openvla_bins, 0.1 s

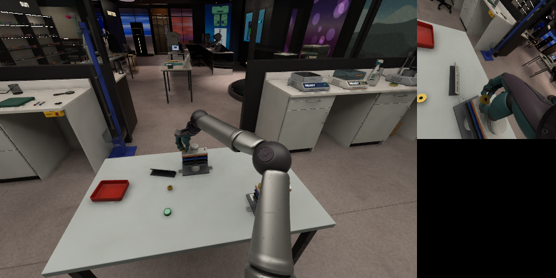R -128 53 867, 0 84 55, -73 -37 57, 17, tips 16 31 124, 24 63 125, 5 63 125, -10 40 59, -21 40 54. Base. Camera 672, 0 -84 -54

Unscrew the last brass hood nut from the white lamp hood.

128 128 127 129 145 138 11 128 122 130 129 131 129 128 131 129 128 128 128 128 128 128 128 128 128
